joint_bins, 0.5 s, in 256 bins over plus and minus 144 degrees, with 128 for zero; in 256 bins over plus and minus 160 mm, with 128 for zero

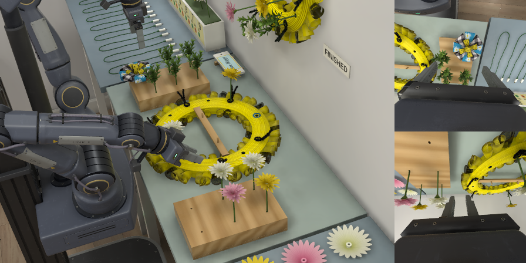R joints 3 -34 -13 136 -5 32 -31, 326 -299 170, 70 12 -70, -16 99 1, 26. L joints 2 -8 5 99 -19 90 2, 324 301 235, 0 0 -100, 0 100 0, 110. Torso joints 454. Base. Camera 59 -1426 1136, 19 77 -61, 94 -31 -10

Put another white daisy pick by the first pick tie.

129 123 117 125 126 133 122 60 128 128 128 128 128 128 128 255 128 128 128 128
